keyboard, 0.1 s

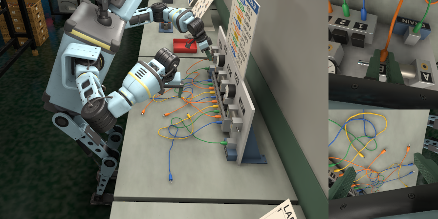R 20 675 997, 0 94 34, -100 0 0, 110. L 279 742 1477, 48 88 -1, 2 0 100, 12. Base. Camera 912, 1 60 80, 100 -2 0

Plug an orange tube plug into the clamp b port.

L> a1 z16
